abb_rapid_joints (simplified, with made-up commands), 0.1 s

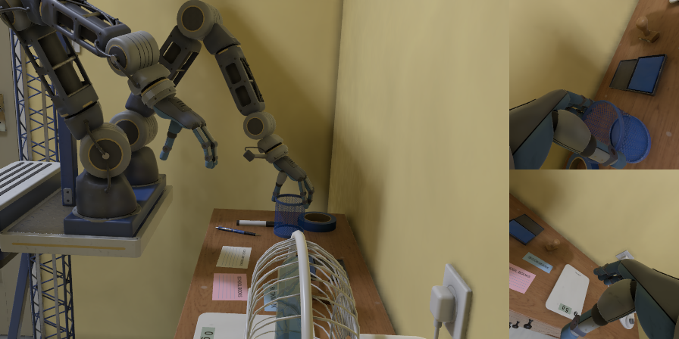R joints -18 -28 -59 130 -13 32 -21, 436 -389 1116, 0 0 -100, 96 -28 0, 81, tips 13 -10 103, 18 89 104, 3 90 105, -11 90 102. L joints -6 27 12 125 -2 -8 -7, 655 -28 925, 0 0 -100, -91 41 0, 75, tips 13 7 104, 18 -83 106, 3 -79 105, -11 -77 102. Torso joints 528. Camera 575 -1346 1350, -1 97 -25, 100 2 4
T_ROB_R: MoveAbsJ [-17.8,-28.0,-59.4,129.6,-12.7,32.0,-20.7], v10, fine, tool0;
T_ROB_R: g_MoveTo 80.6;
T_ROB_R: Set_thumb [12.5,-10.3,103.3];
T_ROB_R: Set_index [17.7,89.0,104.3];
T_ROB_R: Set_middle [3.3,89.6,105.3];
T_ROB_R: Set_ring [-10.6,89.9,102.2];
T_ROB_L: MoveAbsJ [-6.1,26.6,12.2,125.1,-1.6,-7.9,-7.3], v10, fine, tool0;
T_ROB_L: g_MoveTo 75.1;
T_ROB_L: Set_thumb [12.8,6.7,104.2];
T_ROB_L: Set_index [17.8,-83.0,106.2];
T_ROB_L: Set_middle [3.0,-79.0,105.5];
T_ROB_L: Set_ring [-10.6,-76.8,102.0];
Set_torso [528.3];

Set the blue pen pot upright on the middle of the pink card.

T_ROB_L: MoveAbsJ [-11.1,24.6,13.2,125.8,-1.2,-6.4,-7.7], v300, fine, tool0;
T_ROB_L: g_MoveTo 60.1;
T_ROB_L: Set_thumb [12.1,-7.4,106.6];
T_ROB_L: Set_index [17.5,-78.5,107.2];
T_ROB_L: Set_middle [3.3,-66.2,104.1];
T_ROB_L: Set_ring [-10.4,-75.8,102.0];
